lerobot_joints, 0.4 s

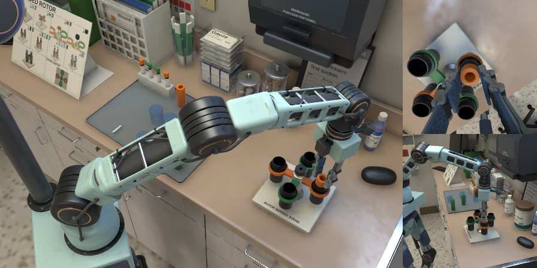R joints 21 49 30 65 -23 72 -3, 646 -59 160, -1 -1 -100, 18 -98 1, 32. Torso joints 440. Base. Camera 145 -570 1077, 20 63 -75, 94 -33 -3
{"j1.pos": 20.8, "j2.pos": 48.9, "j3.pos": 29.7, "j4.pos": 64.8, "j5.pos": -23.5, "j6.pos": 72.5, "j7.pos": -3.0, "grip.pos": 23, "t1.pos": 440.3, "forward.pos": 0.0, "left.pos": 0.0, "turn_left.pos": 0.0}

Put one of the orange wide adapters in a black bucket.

{"j1.pos": 20.9, "j2.pos": 49.2, "j3.pos": 29.4, "j4.pos": 65.6, "j5.pos": -23.6, "j6.pos": 71.2, "j7.pos": -2.9, "grip.pos": 17, "t1.pos": 440.4, "forward.pos": -0.2, "left.pos": 0.0, "turn_left.pos": 0.0}
